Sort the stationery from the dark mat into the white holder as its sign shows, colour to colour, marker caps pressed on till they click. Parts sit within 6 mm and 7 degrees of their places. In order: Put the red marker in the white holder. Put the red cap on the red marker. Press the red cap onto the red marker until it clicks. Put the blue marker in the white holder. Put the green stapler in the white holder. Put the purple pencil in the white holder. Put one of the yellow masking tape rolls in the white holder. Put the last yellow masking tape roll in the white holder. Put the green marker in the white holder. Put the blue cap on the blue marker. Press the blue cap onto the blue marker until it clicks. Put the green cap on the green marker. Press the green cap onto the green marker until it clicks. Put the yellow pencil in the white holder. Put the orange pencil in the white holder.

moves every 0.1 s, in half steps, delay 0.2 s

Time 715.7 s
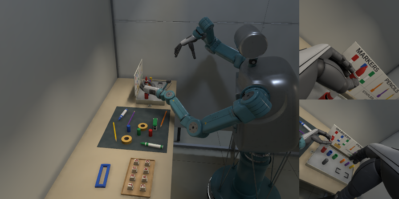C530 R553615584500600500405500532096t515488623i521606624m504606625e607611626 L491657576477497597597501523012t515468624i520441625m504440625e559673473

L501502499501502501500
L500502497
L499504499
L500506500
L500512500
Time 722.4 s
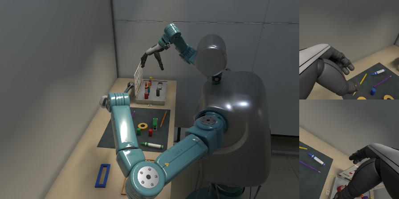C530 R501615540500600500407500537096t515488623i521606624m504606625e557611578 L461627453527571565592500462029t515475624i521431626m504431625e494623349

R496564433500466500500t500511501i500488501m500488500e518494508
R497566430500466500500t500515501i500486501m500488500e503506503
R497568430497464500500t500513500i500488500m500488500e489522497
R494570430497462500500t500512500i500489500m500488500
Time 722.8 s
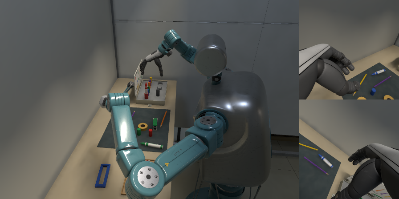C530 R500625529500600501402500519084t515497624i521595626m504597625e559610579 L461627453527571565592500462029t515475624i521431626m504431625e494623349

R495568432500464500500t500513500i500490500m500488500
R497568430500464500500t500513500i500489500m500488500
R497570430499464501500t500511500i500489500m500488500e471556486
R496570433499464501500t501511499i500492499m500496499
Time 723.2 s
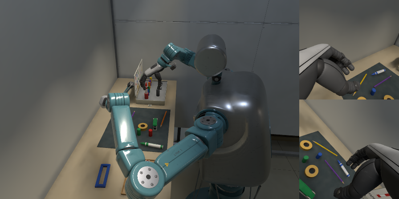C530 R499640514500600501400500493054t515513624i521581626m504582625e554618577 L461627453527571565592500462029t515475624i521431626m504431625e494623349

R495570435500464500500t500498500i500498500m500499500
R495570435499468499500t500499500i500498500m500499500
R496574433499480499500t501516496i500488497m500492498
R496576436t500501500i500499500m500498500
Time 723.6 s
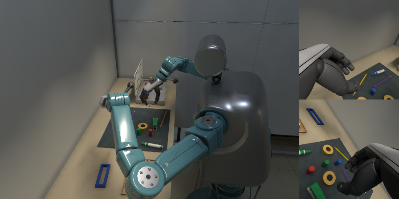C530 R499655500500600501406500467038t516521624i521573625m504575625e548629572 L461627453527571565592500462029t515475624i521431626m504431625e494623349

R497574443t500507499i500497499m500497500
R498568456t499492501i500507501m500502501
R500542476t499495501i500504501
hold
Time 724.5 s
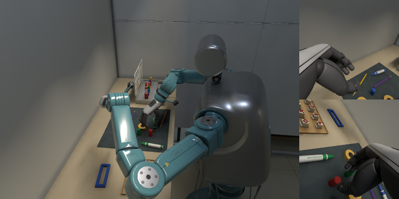C530 R498674485500600500408500461036t515522624i521572626m504572625e541640564 L461627453527571565592500462029t515475624i521431626m504431625e494623349

R497544500501498501500
R499544501
R500538500
R500530500e508512503
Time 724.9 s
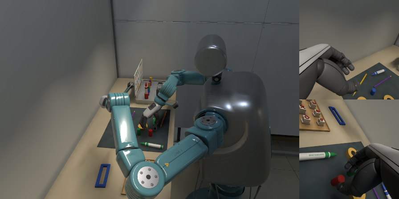C530 R498681485500600501408500461036t515521624i521572626m504572625e543645564 L461627453527571565592500462029t515475624i521431626m504431625e494623349

R500522500e506506503
hold
hold
hold
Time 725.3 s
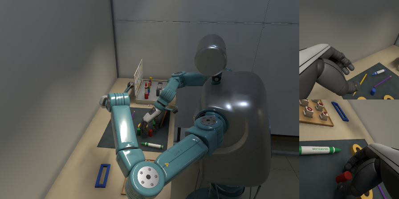C530 R498686485500600501408500460036t515521624i521572626m504572625e544647564 L461627453527571565592500462029t515475624i521431626m504431625e494623349

Rt500505500i500494500m500496500
hold
Ri500494499m500496500
Rt500504500i500494499m500496500
Ri500495500m500496500
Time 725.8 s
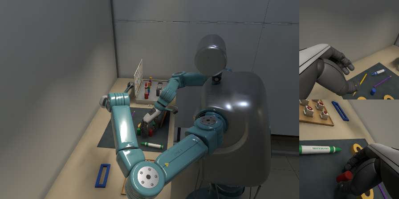C530 R498686485500600501408500461028t515525624i521567626m504569625e544647564 L461627453527571565592500462029t515475624i521431626m504431625e494623349

Rt500504500m500496500
Rt500504500i500496500m500496500
Rt500504500i500495500m500496500
Rt500504500i500495500m500496500
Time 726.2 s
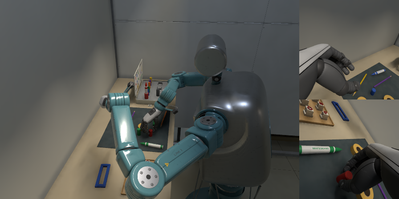C530 R498686485500600501408500461019t515529624i521562625m504564625e544647564 L461627453527571565592500462029t515475624i521431626m504431625e494623349

Rt500499500i500501500m500495500
Rm500495500
Rt501504499i500496499m500500499
Rt501510498i500492498m500500499
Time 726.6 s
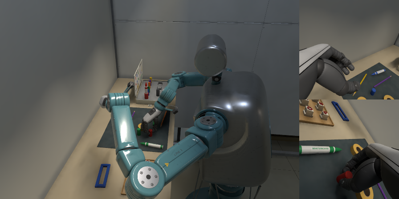C530 R498686485500600501408500461015t515530625i521560626m504560626e544647564 L461627453527571565592500462029t515475624i521431626m504431625e494623349

Ri500493498m500501499
Rt500506499i499496499
Rt501506499i499495499m500499500
Rt501508498m500498499
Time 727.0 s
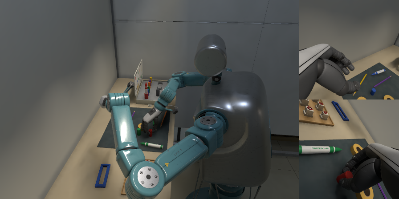C530 R498686485500600501408500461013t515531624i522559625m504561625e544647564 L461627453527571565592500462029t515475624i521431626m504431625e494623349

Rt502508498i500494498
hold
R500498500t502509498i499493498
R500486500
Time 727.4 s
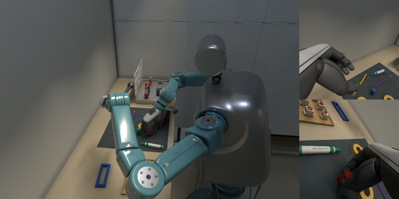C530 R498686485500600500408500461013t514531625i522559626m504560625e544647564 L461627453527571565592500462029t515475624i521431626m504431625e494623349

R500470503
R499454511500504500500
R499440525499506499500t502509497i500492497
R496430549499508499500
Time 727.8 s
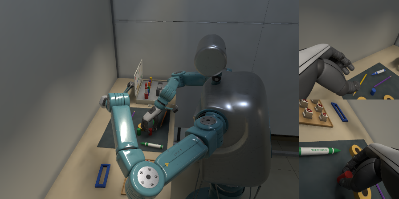C530 R498682486500600501408500461013t515532625i521559626m504560625e543644565 L461627453527571565592500462029t515475624i521431626m504431625e494623349

R495426566499508499500
R494428578499510499500t502510497
R493432585499510499500m500498500e549452545
R492438590499510499500
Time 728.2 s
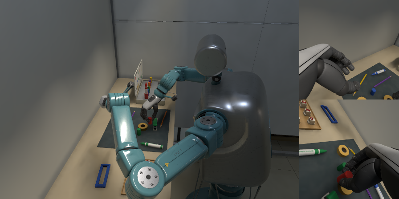C530 R497668497500600500406500466013t515532624i522558626m504560625e549635572 L461627453527571565592500462029t515475624i521431626m504431625e494623349

R494444592499510499500
R494448595499510499500t502510497i499491497m500497499
R492452596500510497500
R492456599501510499500
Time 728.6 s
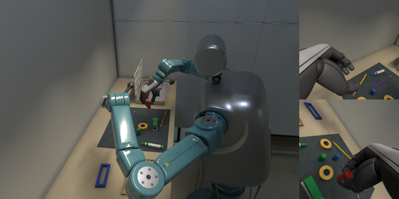C530 R495655516501600498404501473012t515532624i522559626m504560625e561627581 L461627453527571565592500462029t515475624i521431626m504431625e494623349

R492462602500510500500
R493468603499510499500
R492472604499510499500
R492478604499510499500e536486510
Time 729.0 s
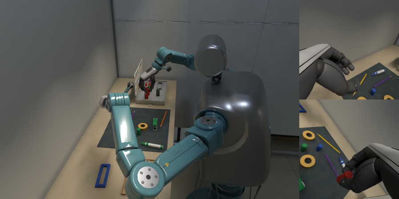C530 R494646537502600497402501480012t515532624i522558626m504560625e570624585 L461627453527571565592500462029t515475624i521431626m504431625e494623349

R493484606500510500500
R493492609501512499500
R492502607501512499500
R492518593499510499500
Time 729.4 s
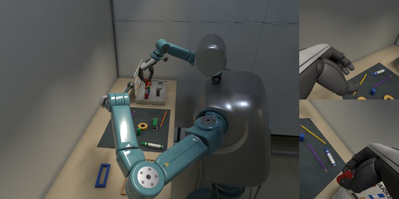C530 R492641559502600496401502488012t515532624i522558626m504560625e577622587 L461627453527571565592500462029t515475624i521431626m504431625e494623349

R495528575500508500500
R496520544
R498506515
R500500500500500500500
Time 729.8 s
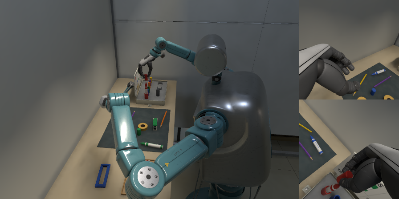C530 R490645577503600496400503494012t515532624i522558626m504560625e579624587 L461627453527571565592500462029t515475624i521431626m504431625e494623349

hold
hold
R501514499501500504500
R503526497502500509500
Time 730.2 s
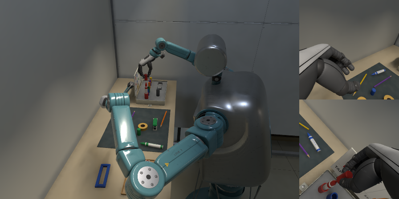C530 R490645578503600496400503494012t515532624i522558626m504560625e579624587 L461627453527571565592500462029t515475624i521431626m504431625e494623349

R503526497502500509500
R501518499
R500514500
R500514500
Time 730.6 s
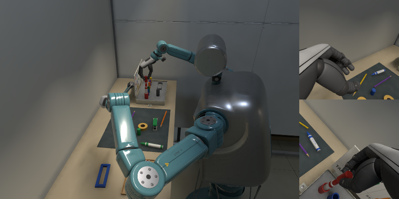C530 R490650577498600497400498494012t515532624i522558626m504560625e583626588 L461627453527571565592500462029t515475624i521431626m504431625e494623349

R500518500
R500524500
R500526500
R500522500
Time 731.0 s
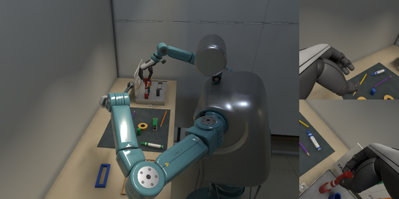C530 R490653578498600497400498494012t515532624i522558626m504560625e583628588 L461627453527571565592500462029t515475624i521431626m504431625e494623349

hold
R500504500
hold
hold
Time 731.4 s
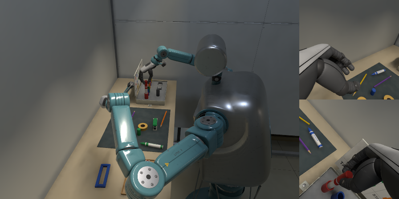C530 R490657577498600497400498494012t515532624i522558626m504559625e584628588 L461627453527571565592500462029t515475624i521431626m504431625e494623349

Rt502508498i499493497m501498499
Rt501503500i500498500m500499500
R500500500t500499500i500501500m500501500
Rt500499500i500501500m500502500
Rt500498500i500502500m500502500
Rt500498500i500503500m500503500
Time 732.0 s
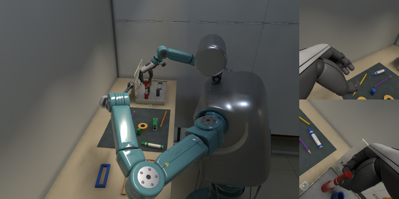C530 R490657577498600497400498494015t514530624i522560626m504560625e584628588 L461627453527571565592500462029t515475624i521431626m504431625e494623349

Rt500495500i500507500m500506500
Rt500494500i500509500m500508500
Rt501496500
Ri499504500
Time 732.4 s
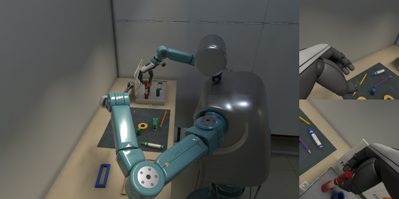C530 R490657577498600497400498494028t514525624i522568626m504568625e584628588 L461627453527571565592500462029t515475624i521431626m504431625e494623349

hold
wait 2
R500498500
R500494500
R500484500501502499500
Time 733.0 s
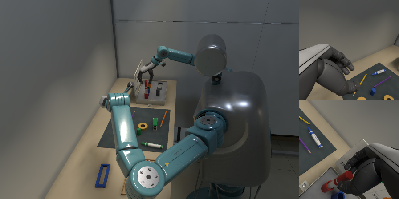C530 R490657577498600497400498494031t515524624i521570626m504570625e584628588 L461627453527571565592500462029t515475624i521431626m504431625e494623349

R501476499503502497500
R503470500503500497500
R507470502504500499500
R517480507
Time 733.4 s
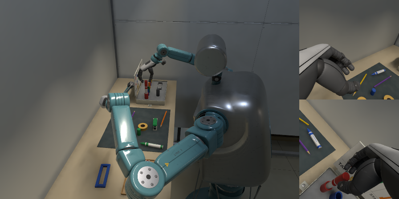C530 R491651578499600499400499495031t515524624i521570626m504570625e583627588 L461627453527571565592500462029t515475624i521431626m504431625e494623349

R528492510501500499500
R525502510
R517510507
R508520503
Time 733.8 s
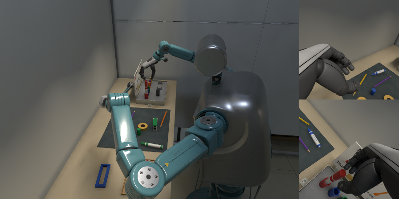C530 R495650579500600500400500495031t515524624i521570626m504570625e586626588 L461627453527571565592500462029t515475624i521431626m504431625e494623349

R506526503
R506532503
R504540502i500501500
R504540504
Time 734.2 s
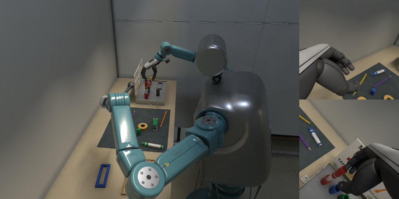C530 R496651580498600500400498495030t515524624i521568625m504570625e589626588 L462627453527571565592500462029t515475624i521431626m504431625e494622349

hold
R504538504i500503502
R506534503i501504502
R504522502e494496500
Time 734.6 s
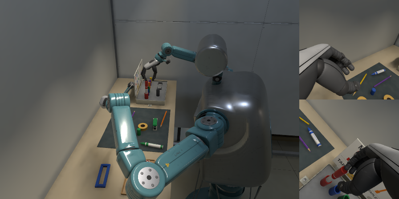C530 R496652580496600499400496495030t515524624i521567624m504570625e590627588 L462627453527571565592500462029t515475624i521431626m504431625e494623349

R501506501i500505502e489494499
R497496500i500504502e483494499
R490490495e477496499
R478492490e472494499
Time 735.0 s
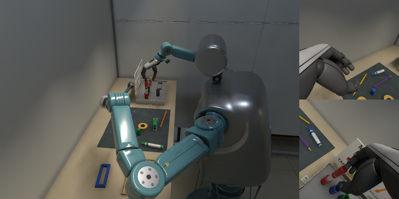C530 R496651580499600499400499495032t515524624i521572626m504570625e589626588 L461627453527571565592500462029t515475624i521431626m504431625e494622349

R470500487i500498499e465500497
R475516490i500497499
R488528495
R497532500
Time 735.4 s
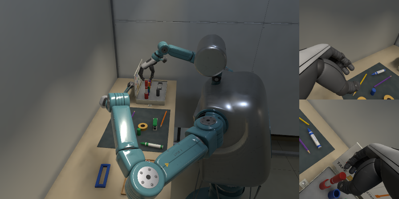C530 R491651577500600500400500495032t515524624i521571626m504570625e583626588 L461627453527571565592500462029t515475624i521431626m504431625e494623349

R500528500
R500518500
hold
hold
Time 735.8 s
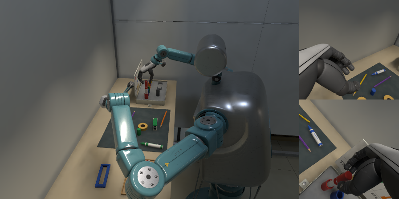C530 R491657577500600500400500495031t515524624i521570626m504570625e584628588 L461627453527571565592500462029t515475624i521431626m504431625e494623349

hold
hold
hold
hold
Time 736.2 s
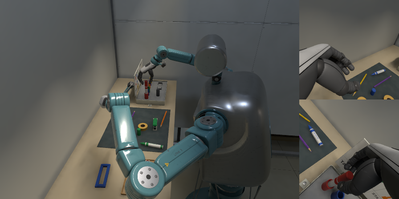C530 R491657577500600500400500495031t515524624i521570626m504570625e584628588 L461627453527571565592500462029t515475624i521431626m504431625e494623349

hold
hold
hold
Rt500503500i500496500m500497500
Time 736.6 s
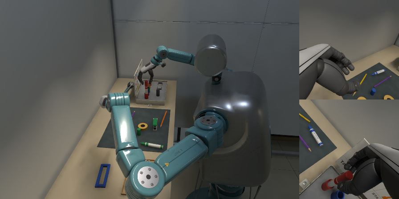C530 R491657577500600500400500495031t515524624i521570626m504570625e584628588 L461627453527571565592500462029t515475624i521431626m504431625e494623349

Rt500505500i500494500m500495500
Rt500505500i500494500
Rt500505500i500494500m500495500
Rt500504500i500494500m500495500
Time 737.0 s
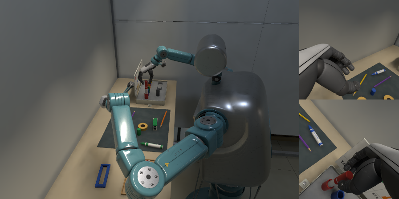C530 R491657577500600500400500495023t515528624i521565626m504566625e584628588 L461627453527571565592500462029t515475624i521431626m504431625e494623349

Rt500504500i500494500m500495500
Rt500504500i500494500m500495500
Rt500499500i500499500m500495500
Rt500504499i499497499m500500499
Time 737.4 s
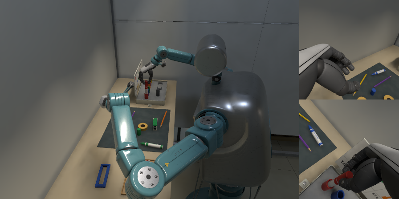C530 R491657577500600500400500495014t515531625i522559626m504561625e584628588 L461627453527571565592500462029t515475624i521431626m504431625e494623349

Rt501509497i499495498m500500499
Rt501512497i499494498m500500499
Rt501508498i500495498
Rt500507498m500498499
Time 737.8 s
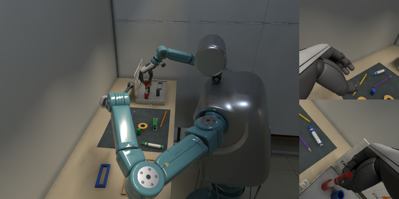C530 R491657577500600500400500495013t515532624i521558626m504561625e584628588 L461627453527571565592500462029t515475624i521431626m504431625e494623349

R500496500
R500492500
R500490500
R500492500
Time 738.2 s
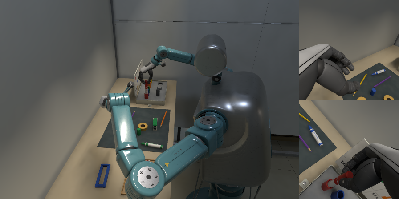C530 R491656577500600500400500495013t515532624i521558626m504561625e583628588 L461627453527571565592500462029t515475624i521431626m504431625e494623349

hold
hold
Rt501508498
R500504500i499494498
R500510500
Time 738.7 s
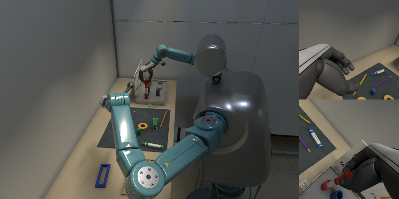C530 R491655577500600500400500495013t515532624i521558626m504561625e583627588 L461627453527571565592500462029t515475624i521431626m504431625e494623349

R500510500t501509498m501497499
R500506500
hold
hold
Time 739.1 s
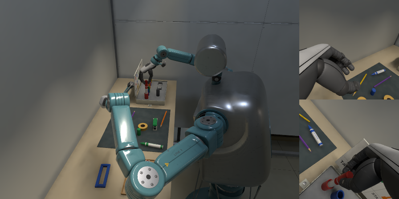C530 R491657577500600500400500495013t515532624i521558626m504561625e584628588 L461627453527571565592500462029t515475624i521431626m504431625e494623349

hold
Rt501505499i500497499m500499500
Rt500500499i500499500m500499500
R500498500t500499500i500501500m500501500
R500496500t500498500i500502500m500502500
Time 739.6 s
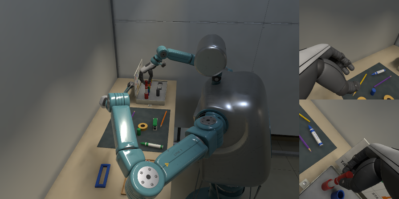C530 R491657577500600500400500495014t515531624i521559626m504561625e584628588 L461627453527571565592500462029t515475624i521431626m504431625e494623349

R500490500t500498500i500503500m500503500
R500480500t500498500i500503500m500503500
R500464497t500494500i500510500m500507500
R501454489
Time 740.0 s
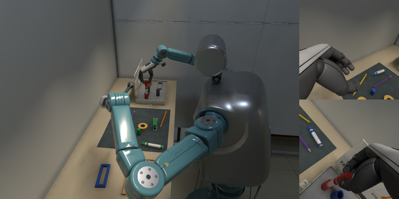C530 R491655577500600500400500495019t515528624i521561626m504564625e583627588 L461627453527571565592500462029t515475624i521431626m504431625e494623349

R502456458i500506500
R500470425
R486496407500502500500t501500500
R470520406500508500500e454502490
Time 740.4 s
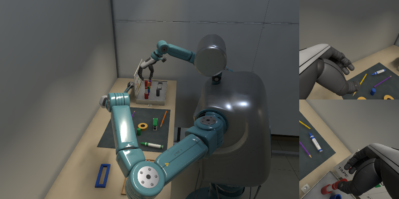C530 R491646569500600500400500495031t514524624i521570626m504570625e580625587 L461627453527571565592500462029t515475624i521431626m504431625e494623349

R454536413500512500500
R445544421500516500500
R439550429500518500500
R434552436500520500500
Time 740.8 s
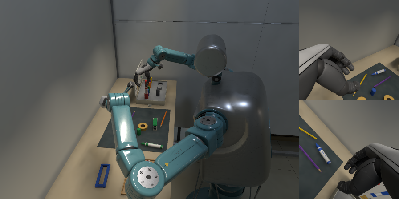C530 R483653550500600500400500503031t515524624i521570626m504570625e567627584 L461627453527571565592500462029t515475624i521431626m504431625e494623349

R431556441500520500500
R428558447499520501500
R425560452499518501500
R426560456501518501500e435520443
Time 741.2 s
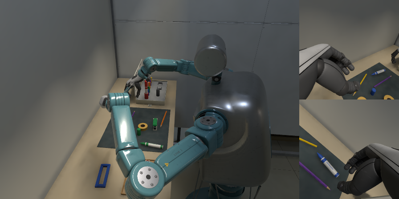C530 R468664537501600500402501518031t515524624i521570626m504570625e551632574 L461627453527571565592500462029t515475624i521431626m504431625e494623349

R434562465501518501500e445518445
R445554474501514501500
R468536488500508500500
R489514497
